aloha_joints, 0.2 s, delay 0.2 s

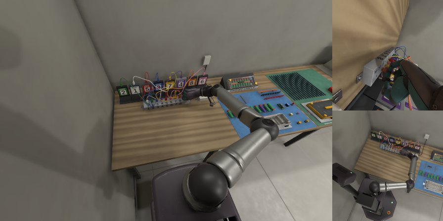R joints 65 95 77 69 -21 53 -165, 672 -131 68, 84 28 -47, -35 93 -8, 1, tips 19 35 106, 23 56 108, 7 45 63, -11 43 56, -22 43 50. Torso joints 686. Base. Camera 16 137 765, 60 -12 -79, -19 -98 0
[1.143, 1.654, 1.341, 1.212, -0.360, 0.922, -2.881, 0.01, 0.019, 0.035, 0.106, 0.023, 0.056, 0.108, 0.007, 0.045, 0.063, -0.011, 0.043, 0.056, -0.022, 0.043, 0.050, 0.686, 0.000, 0.000, 0.000]

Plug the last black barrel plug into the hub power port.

[1.134, 1.661, 1.343, 1.199, -0.356, 0.926, -2.881, 0.00, 0.021, 0.045, 0.101, 0.021, 0.045, 0.101, 0.007, 0.045, 0.062, -0.011, 0.043, 0.056, -0.021, 0.042, 0.051, 0.686, 0.000, 0.000, 0.000]
